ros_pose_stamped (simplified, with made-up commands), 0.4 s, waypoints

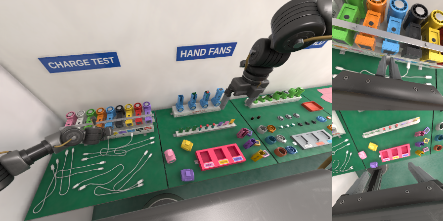R 413 -360 479, 0 0 -100, 0 -100 0, 110. L 595 281 166, 62 0 -79, 1 -100 0, 10. Base. Camera 126 -14 838, 64 -12 -76, -18 -98 0
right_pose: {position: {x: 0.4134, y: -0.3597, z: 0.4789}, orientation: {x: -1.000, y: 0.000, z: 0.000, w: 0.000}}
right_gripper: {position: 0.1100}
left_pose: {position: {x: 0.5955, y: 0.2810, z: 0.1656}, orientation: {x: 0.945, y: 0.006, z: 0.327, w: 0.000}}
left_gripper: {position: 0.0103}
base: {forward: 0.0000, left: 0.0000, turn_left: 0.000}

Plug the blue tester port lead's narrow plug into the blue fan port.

right_pose: {position: {x: 0.4138, y: -0.3597, z: 0.4789}, orientation: {x: -1.000, y: 0.000, z: 0.000, w: 0.000}}
left_pose: {position: {x: 0.6066, y: 0.2808, z: 0.1662}, orientation: {x: 0.945, y: 0.006, z: 0.327, w: 0.000}}
left_gripper: {position: 0.0004}
base: {forward: -0.0001, left: 0.0000, turn_left: 0.000}
